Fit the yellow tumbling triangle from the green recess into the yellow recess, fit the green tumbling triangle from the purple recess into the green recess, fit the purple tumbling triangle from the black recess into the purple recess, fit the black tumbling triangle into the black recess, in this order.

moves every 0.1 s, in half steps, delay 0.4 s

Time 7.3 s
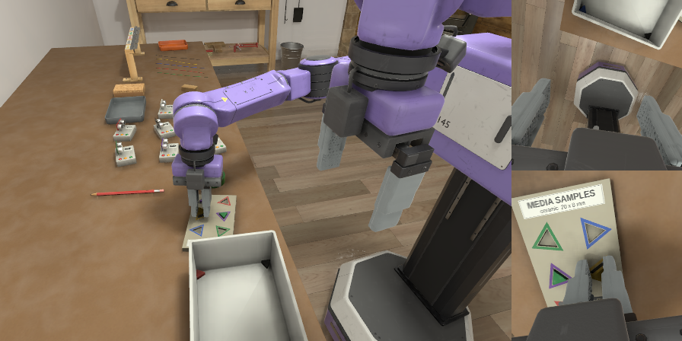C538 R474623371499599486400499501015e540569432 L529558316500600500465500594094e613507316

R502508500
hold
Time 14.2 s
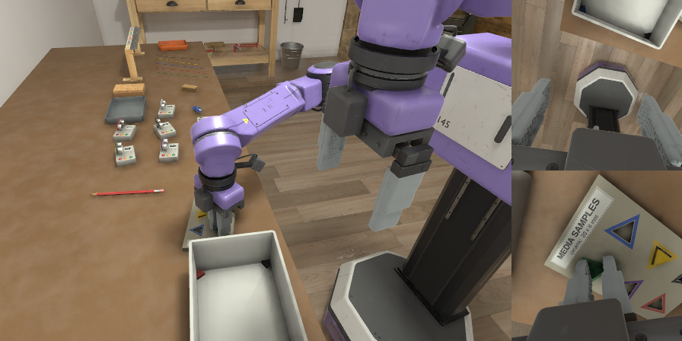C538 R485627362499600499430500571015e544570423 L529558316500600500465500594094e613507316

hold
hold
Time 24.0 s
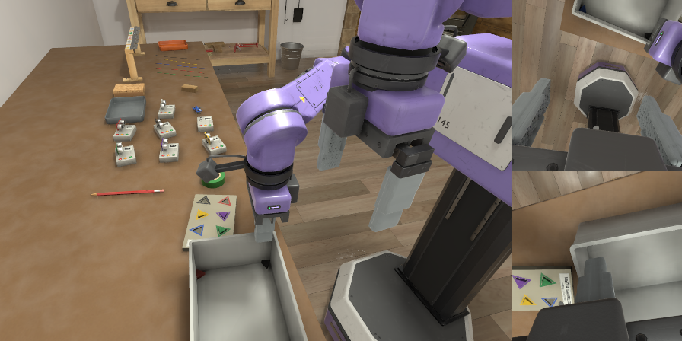C538 R506605338499600499518499402000e555556408 L529558316500600500465500594094e613508316

R507520507500500498500
R508544512
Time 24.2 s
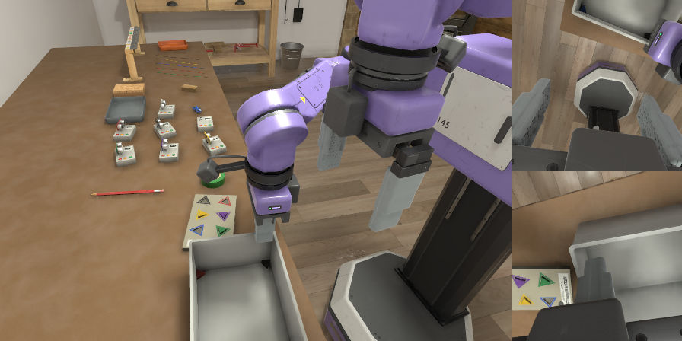C538 R506605339499600499518499402000e555556408 L529558317500600500465500594094e613508316

R506564509502500498500
R503578505
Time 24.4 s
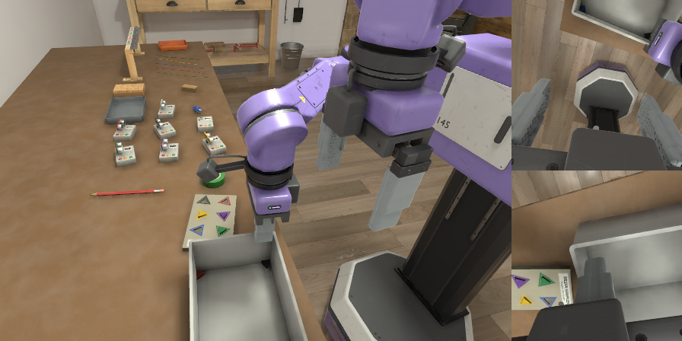C538 R507605339499600499518499402000e554556409 L529558316500600500465500594094e613508316

R502578502
R502566500
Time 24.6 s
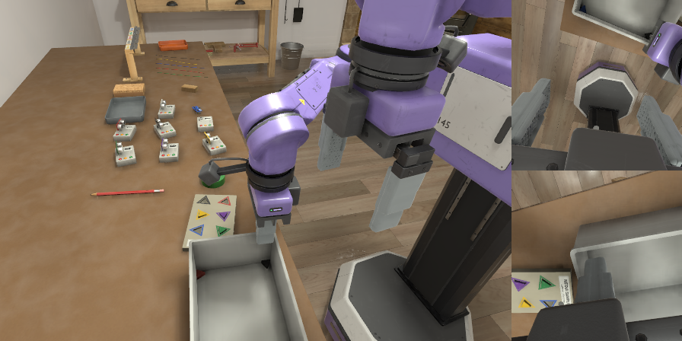C538 R507608339500600499518499402000e551557411 L529558316500600500465500594094e613508316

R500548500
R500534500
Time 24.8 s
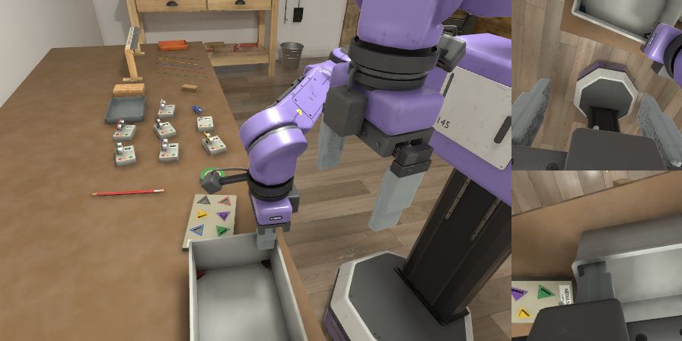C538 R508615340500600500518500402000e550561412 L529558317500600500465500594094e613508316

R500526500
R500516500
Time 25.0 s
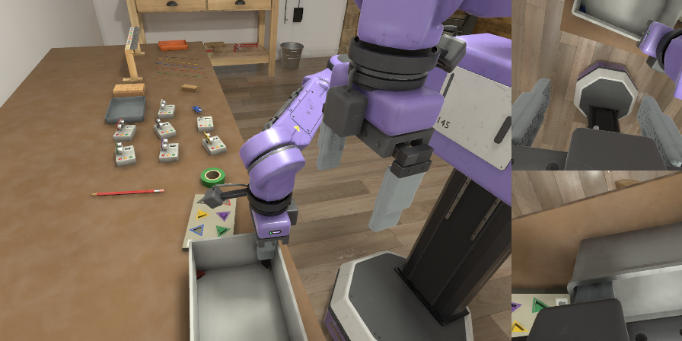C538 R508621340500600500518500402000e550564413 L529558316500600500465500594094e613508316

R500510500
hold
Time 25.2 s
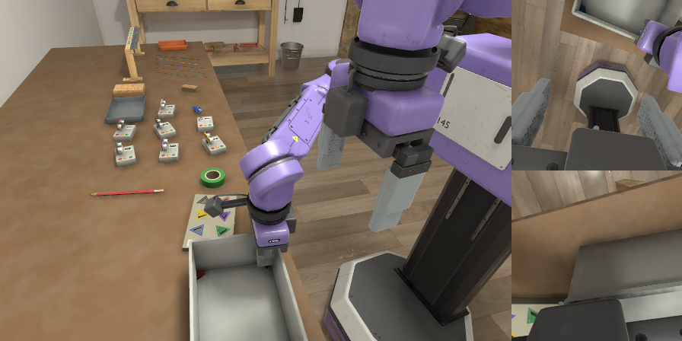C538 R508625340500600500518500402000e550566412 L529558316500600500465500594094e613508316

R500502500
R498502498
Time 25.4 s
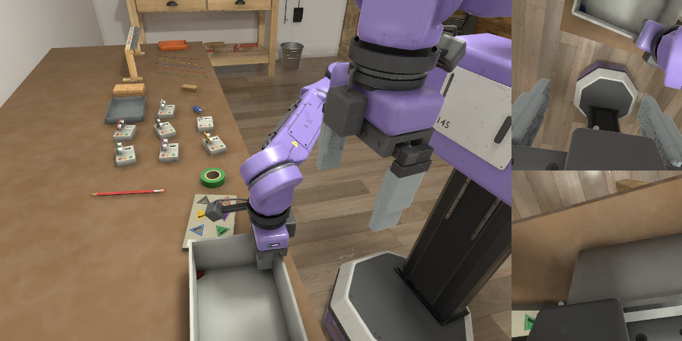C538 R508627340500600500518500402000e550567412 L529558316500600500465500594094e613508316

R499502494
R498502491
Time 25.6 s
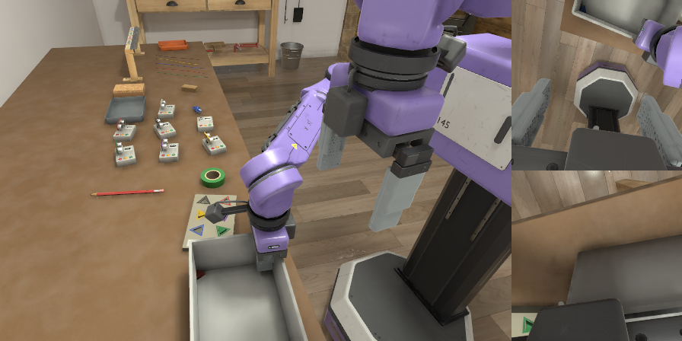C538 R508627340500600500518500402000e550567412 L529558316500600500465500594094e613508316

R498502491
R498502491498500500500
R498502491
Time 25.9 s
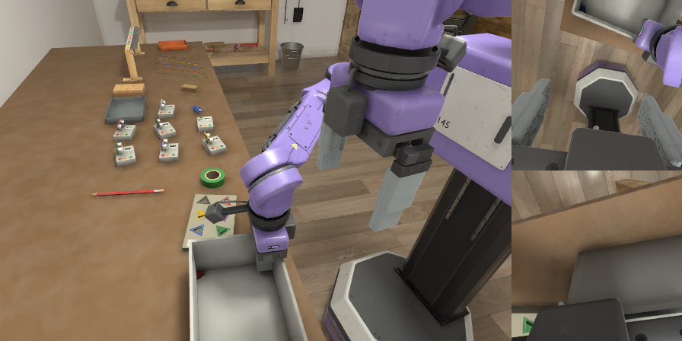C538 R508627340500600500518500402000e551567411 L529558317500600500465500594094e613508316

R498502489498500502500
R496502489497500504500
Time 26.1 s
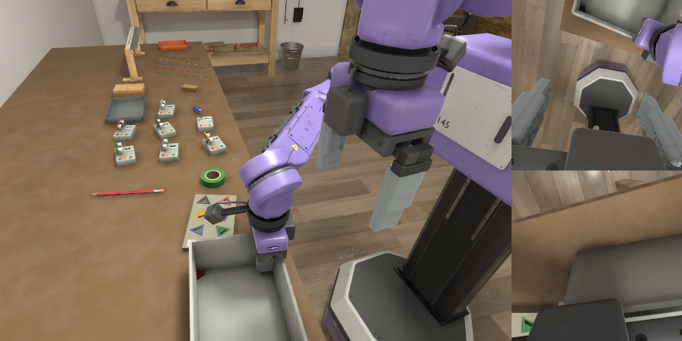C538 R507627339500600500518500402000e553567409 L529558317500600500465500594094e613508316

R496502489497500504500
R496502491495500503500
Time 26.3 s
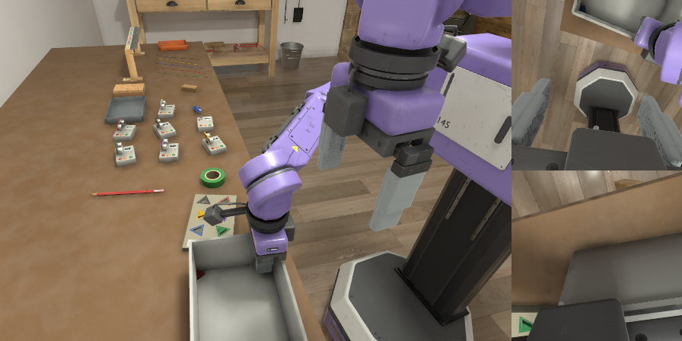C538 R507627339500600500518500402000e554567408 L529558316500600500465500594094e613508316

R496502491495500503500
R496502491495500503500
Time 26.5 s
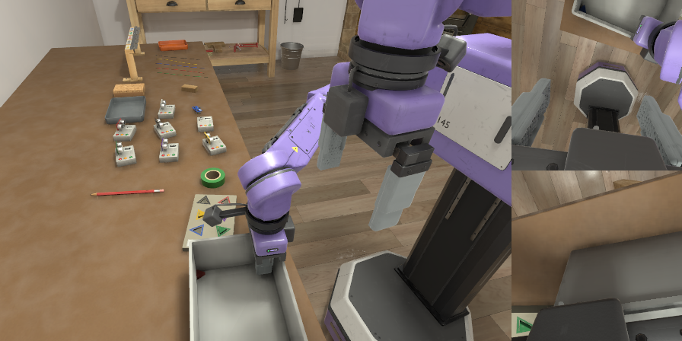C538 R507627338500600499518499402000e555567407 L529558317500600500465500594094e613508316

R496502489497500504500
R498502489497500504500
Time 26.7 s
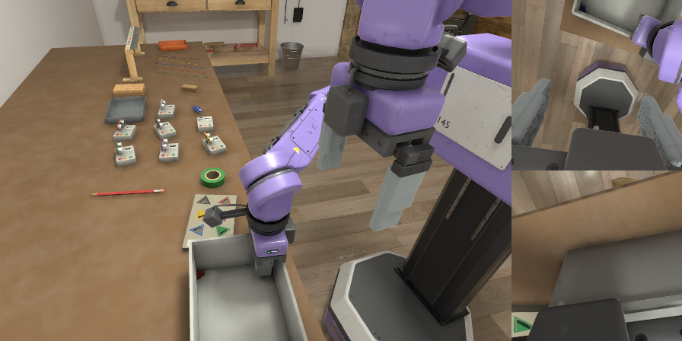C538 R507627337499600499518499402000e555567407 L529558316500600500465500594094e613508316

R498502489497500504500
R496502491495500503500
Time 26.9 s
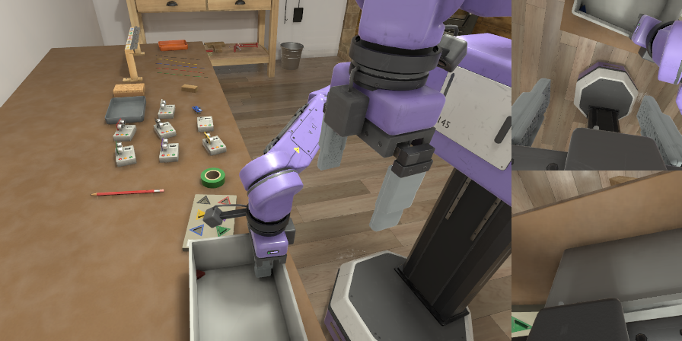C538 R507627336498600497518497402000e555567407 L529558317500600500465500594094e613508316

R496502491495500503500
R496500491
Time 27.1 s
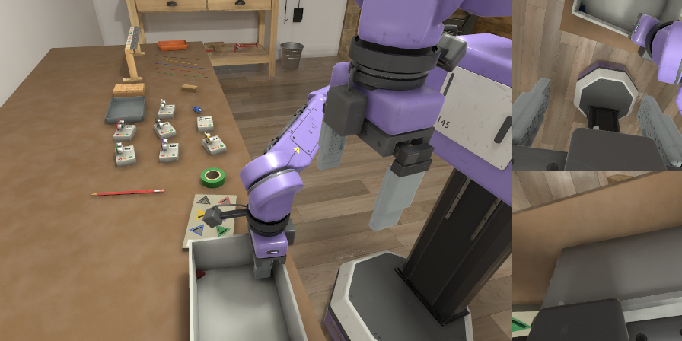C538 R506627336497600496518497402000e555567407 L529558317500600500465500594094e613508316

R497494493
R500488498500500500500
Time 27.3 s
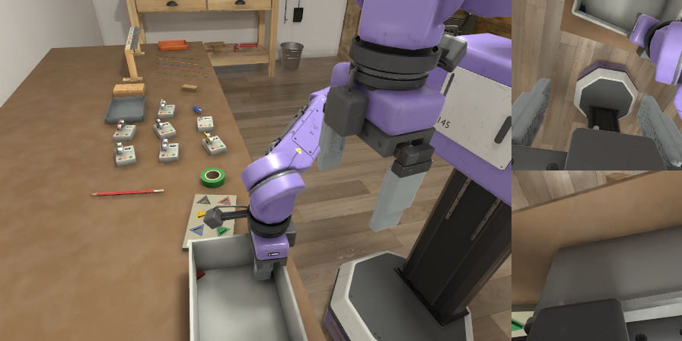C538 R506627335496600495518496402000e555567407 L529558316500600500465500594094e613508316

R504484509503500496500
R509484518507500495524
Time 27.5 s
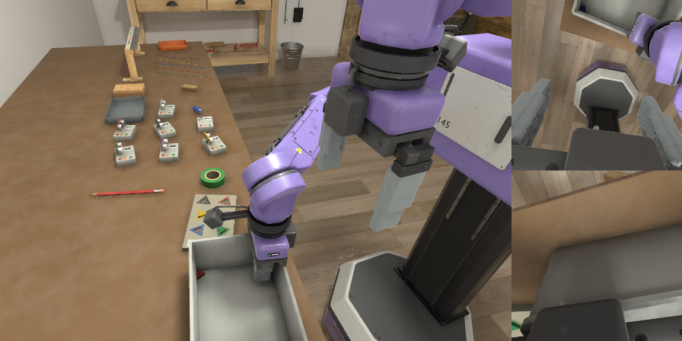C538 R506627334495600494518495402000e555567407 L529558317500600500465500594094e613508316

R507490516
hold
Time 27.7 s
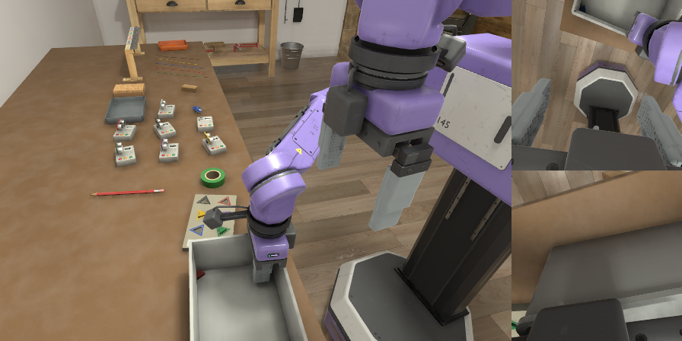C538 R506627333495600494518495402000e555567407 L529558316500600500465500594094e613508316

hold
R500500500500500498500
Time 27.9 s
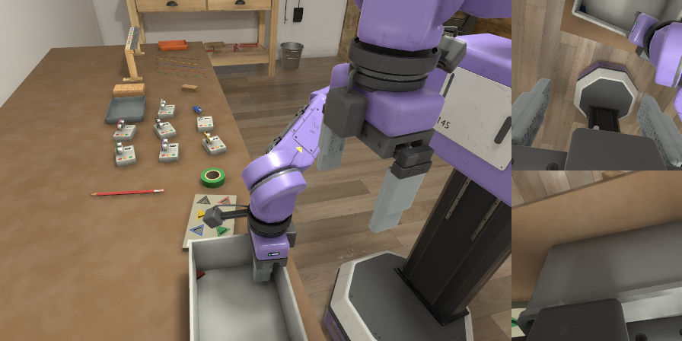C538 R506625334496600495518496402000e554566407 L529558316500600500465500594094e613508316

hold
hold
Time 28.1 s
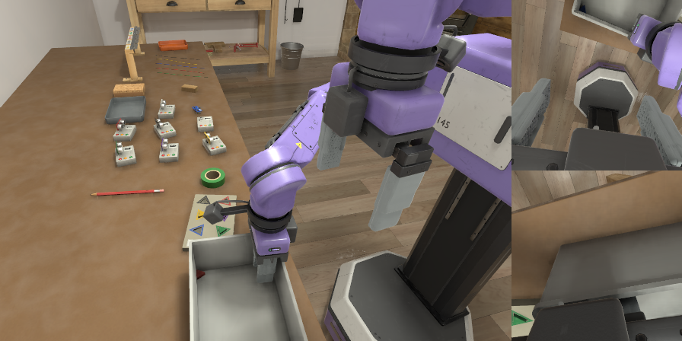C538 R507624336497600497518497402024e554566408 L529558317500600500465500594094e613508316

hold
R500508500
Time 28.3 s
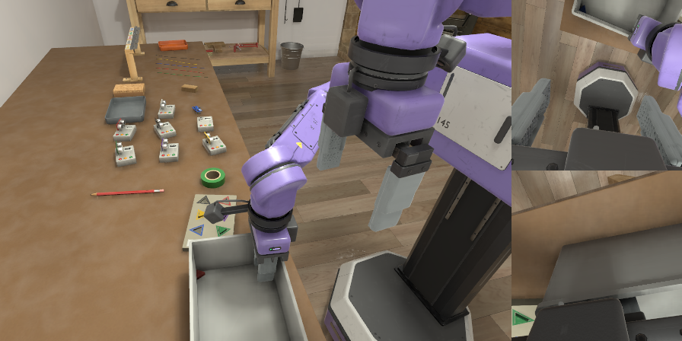C538 R507624336497600497518498402024e554566408 L529558316500600500465500594094e613508316

R500516500
R500520500
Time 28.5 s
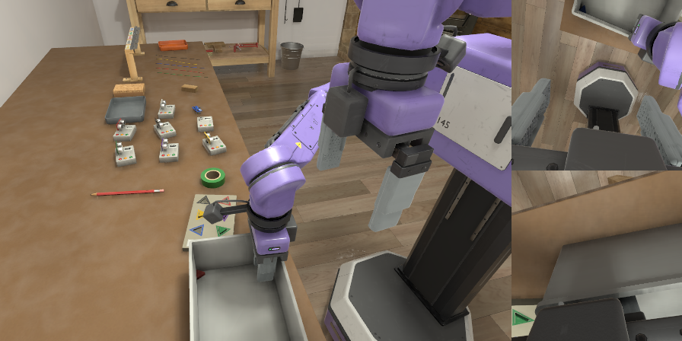C538 R507624336498600497518497402024e555566407 L529558316500600500465500594094e613508316

R500518500
R500512502
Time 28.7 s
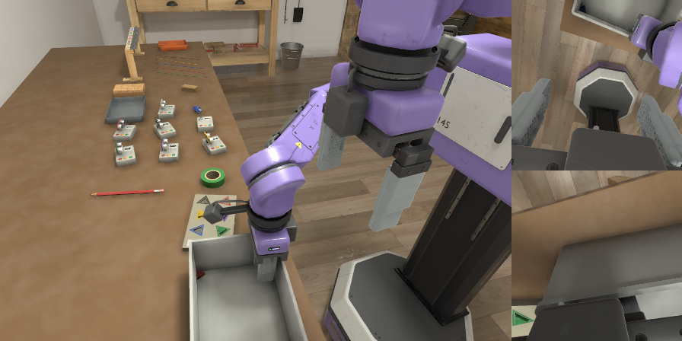C538 R507624336498600497518497402024e555566407 L529558316500600500465500594094e613508316

hold
hold
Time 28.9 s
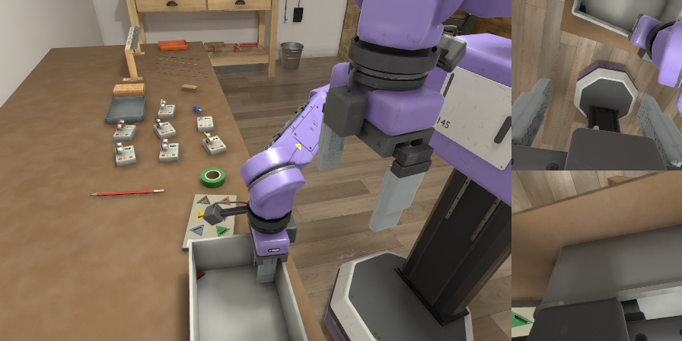C538 R507626336498600497518497402024e555567407 L529558316500600500465500594094e613508316

R500500500
hold
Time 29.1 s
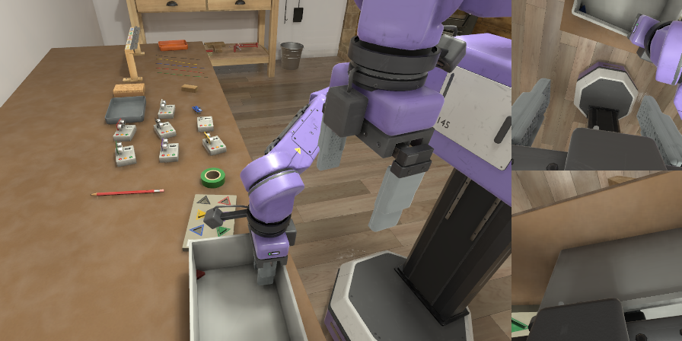C538 R507627336498600497518498402024e555568406 L529558316500600500465500594094e613508316

R500500500500500502487
R500500500
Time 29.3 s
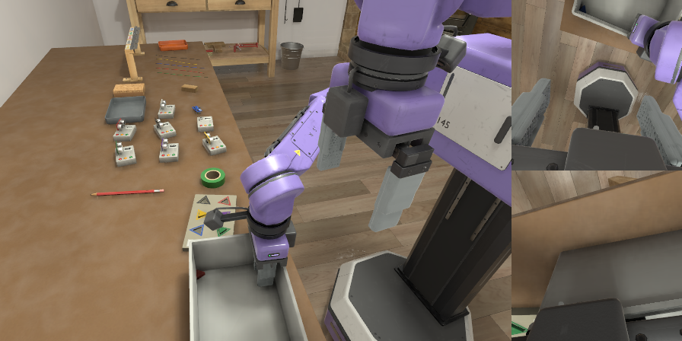C538 R507628336498600497518498402024e555568407 L529558316500600500465500594094e613508316

hold
hold
R500492500
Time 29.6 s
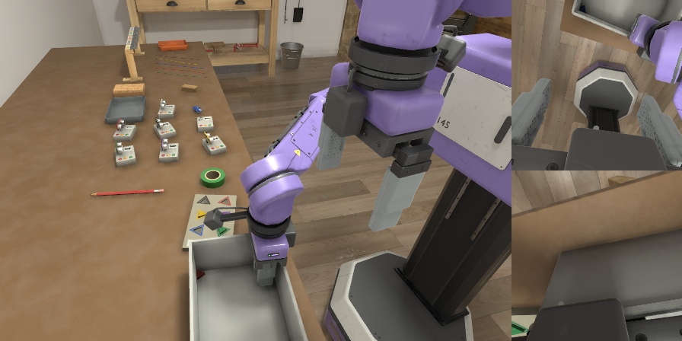C538 R507628336498600497518497402024e555568407 L529558316500600500465500594094e613508316

R500480500500500500495
R500454500
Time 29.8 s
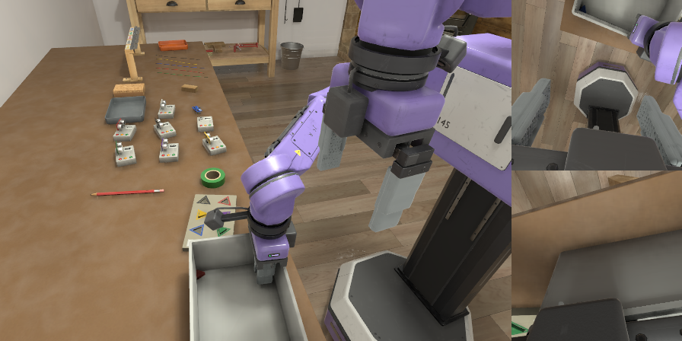C538 R507628336497600497518498402015e554568408 L529558316500600500465500594094e613508316

R502424500
R502398500
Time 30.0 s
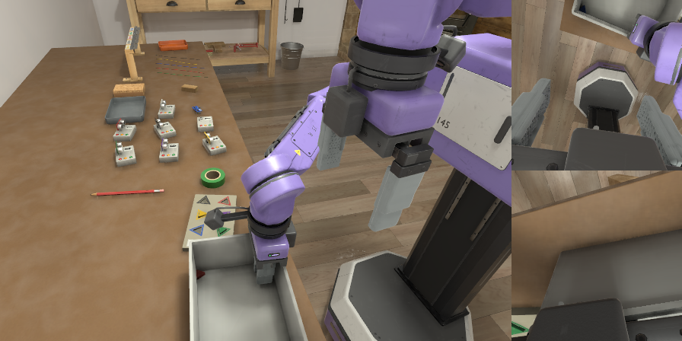C538 R507628336497600497518498402015e554568408 L529558316500600500465500594094e613508316

R500384502
R494396511500508498500
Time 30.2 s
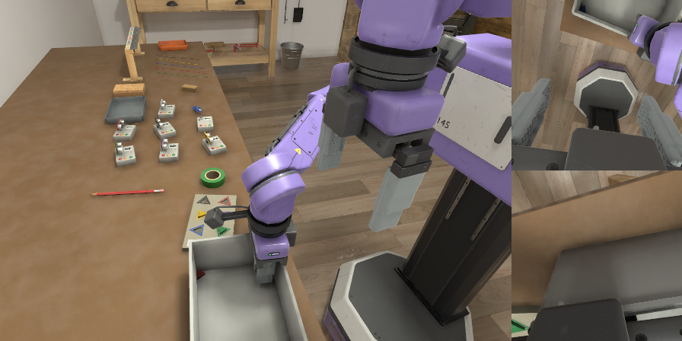C538 R507626336497600497518498402015e554566408 L529558316500600500465500594094e613508316

R482426529500520498500
R468460547500532498500
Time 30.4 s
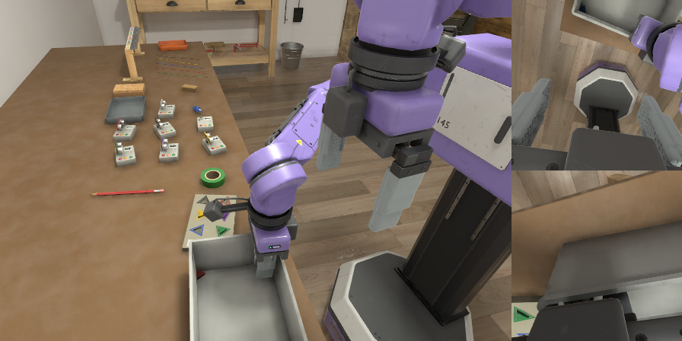C538 R507619336497600497518497402015e554562408 L529558316500600500465500594094e613508316

R459484559500540498500
R454496564501544496500
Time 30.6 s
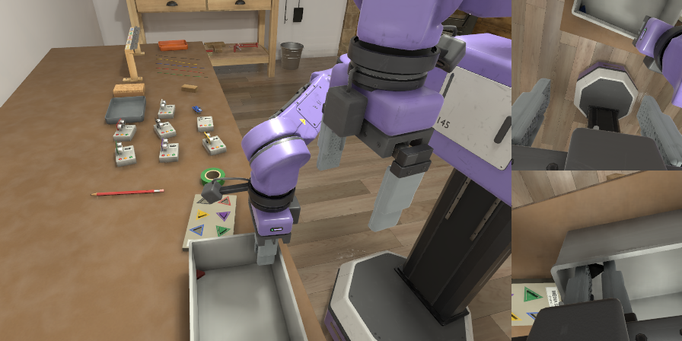C538 R507608336497600497517497402015e555557407 L529558316500600500465500594094e613508316

R456504566501546496500
R456510565500546498500
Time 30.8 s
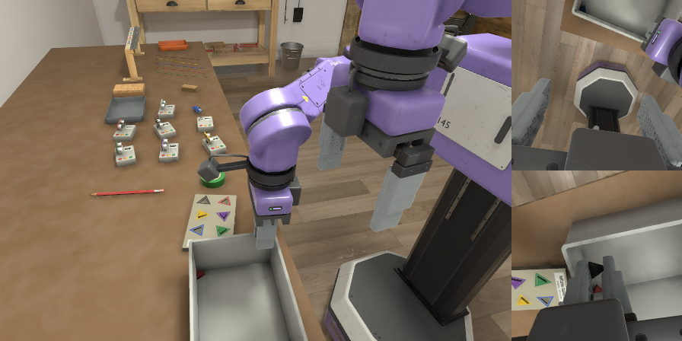C538 R505602338497600497511497401015e553554410 L529558316500600500465500594094e613508316

R457514563500544498500
R457518563500544498500
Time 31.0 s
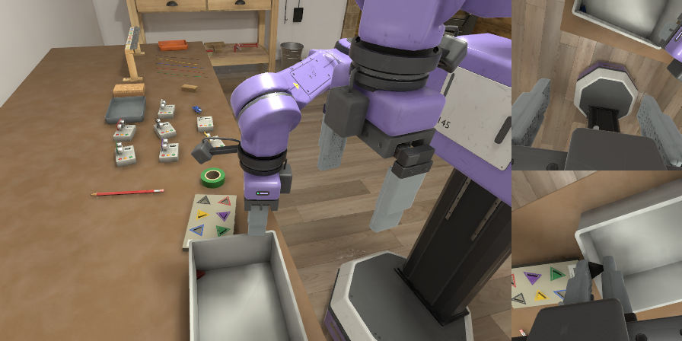C538 R501601344497600497498497400015e549554415 L529558316500600500465500594094e613508316

R457522561500546498500
R459528559500546498500e478522538
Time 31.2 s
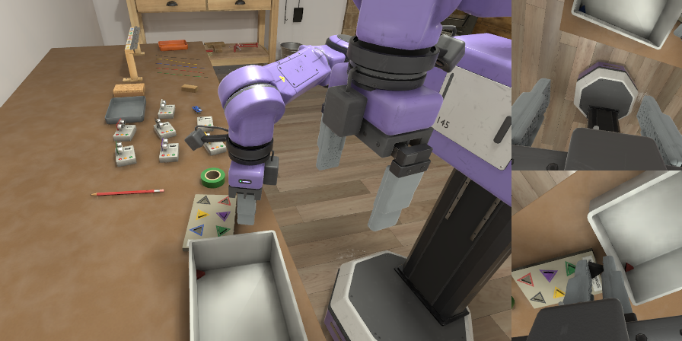C538 R497601350498600498483498401015e546554420 L529558316500600500465500594094e613508316

R460532557502546498500
R462536556502544498500
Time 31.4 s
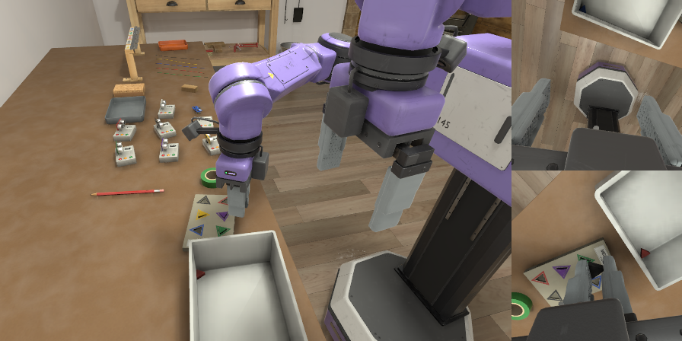C538 R493602355498600498470498405015e543555425 L529558316500600500465500594094e613508316

R462540556502544500500
R462544554500544500500
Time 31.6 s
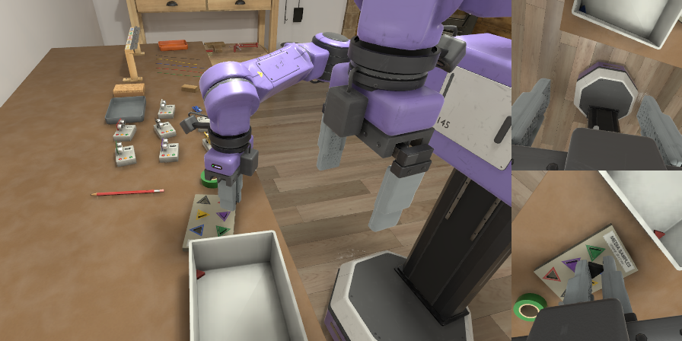C538 R489604361499600498456498410015e541556428 L529558316500600500465500594094e613508316

R462548554500546500500
R463548552500546500500
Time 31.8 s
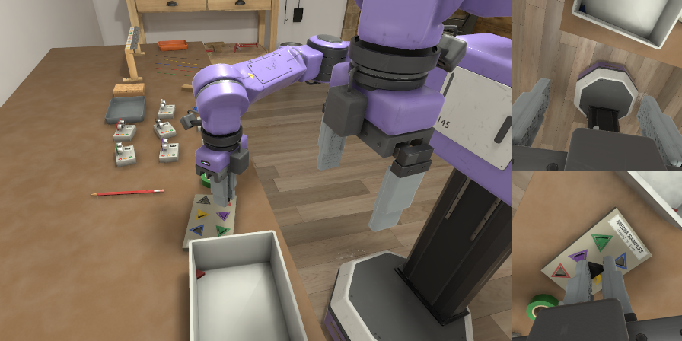C538 R486607366499600499444499417015e540558431 L529558316500600500465500594094e613507316

R463550552500546498500
R466544546500540500500
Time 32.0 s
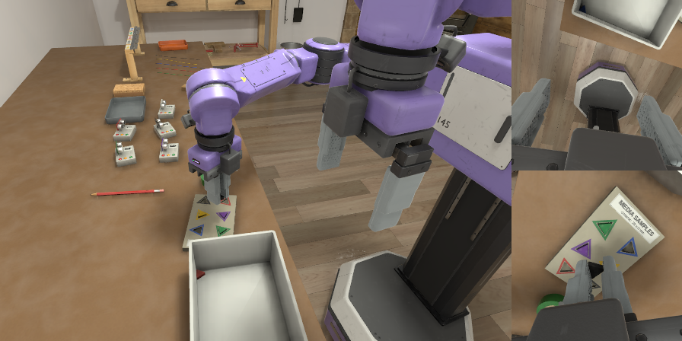C538 R482611371499600500433499426015e539560434 L529558316500600500465500594094e613507316

R474536538500532500500
R483522525500522500500
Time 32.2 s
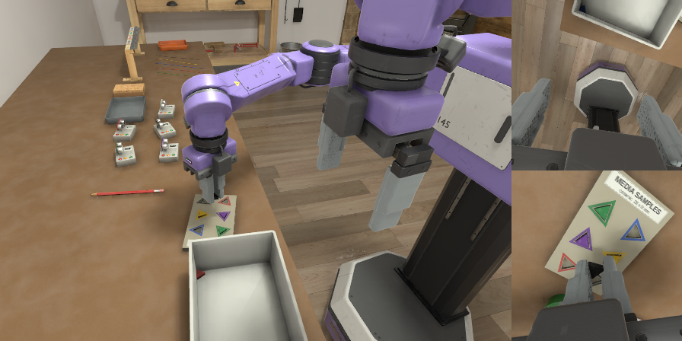C538 R479615376499600500423499436015e538563436 L529558316500600500465500594094e613507316

hold
hold
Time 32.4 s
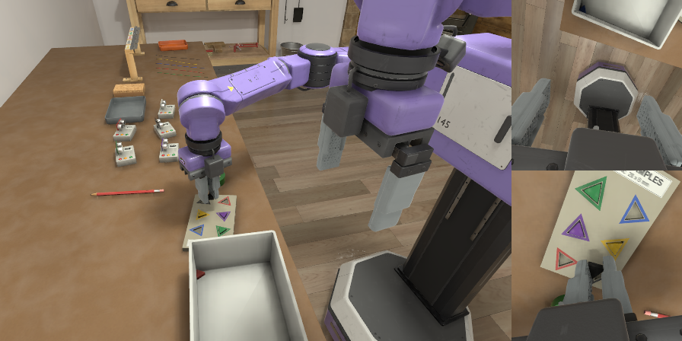C538 R476620380500600500415500448015e538565437 L529558316500600500465500594094e613507316

hold
hold
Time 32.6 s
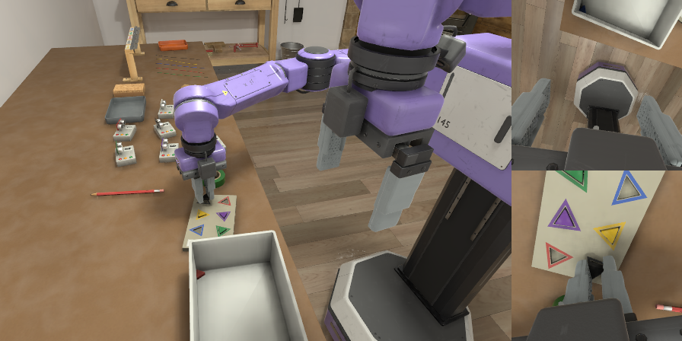C538 R473623383500600500410500456015e538566438 L529558316500600500465500594094e613507316

R500500500
R500504500
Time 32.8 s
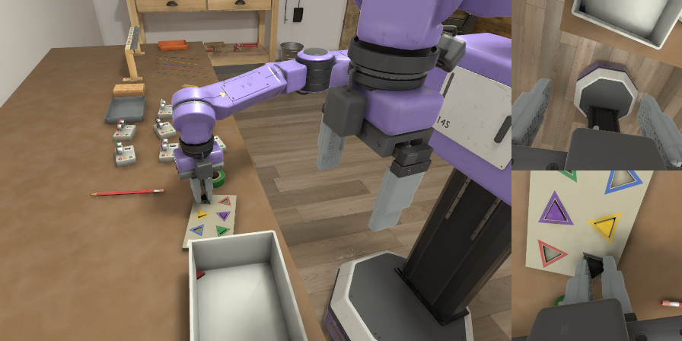C538 R473624384500600500409500459015e538567438 L529558316500600500465500594094e613507316

R500508500500498500500
R502512500
R500512500
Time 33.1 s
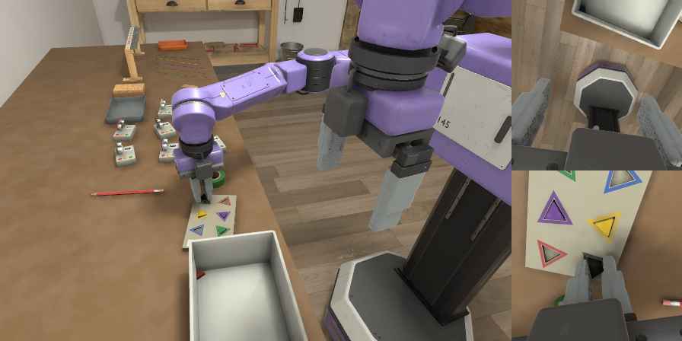C538 R473624384500600500409500459015e538567438 L529558316500600500465500594094e613507316

R500510500
R500508500
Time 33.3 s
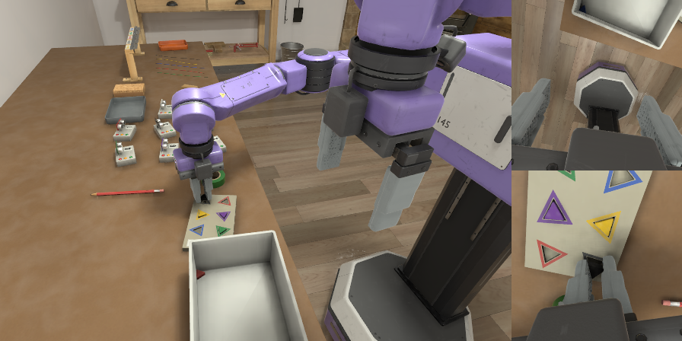C538 R473625384500600500409500459015e538567437 L529558316500600500465500594094e613507316

hold
hold
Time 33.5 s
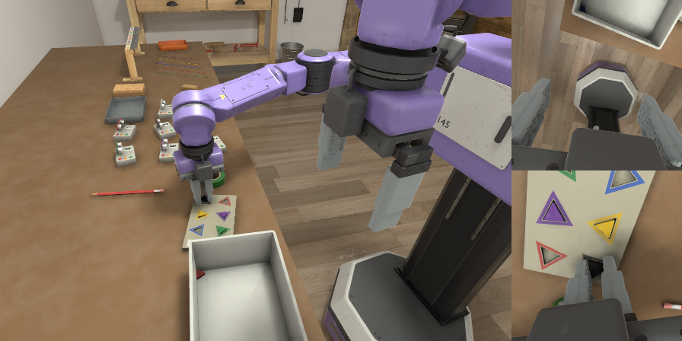C538 R473626384500600500409500458015e538567438 L529558316500600500465500594094e613507316

R500502500
hold
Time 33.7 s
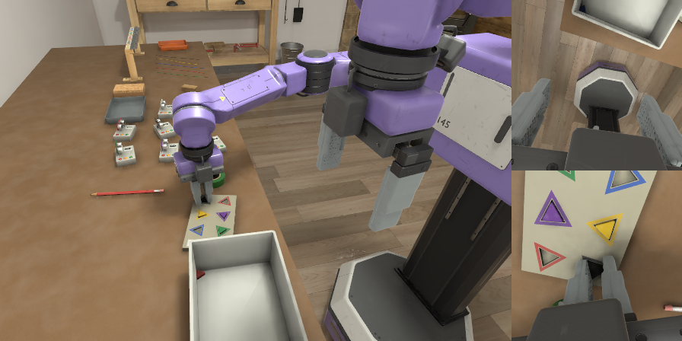C538 R473626384500600500409500458015e538568437 L529558316500600500465500594094e613507316

hold
R500500500500500500510
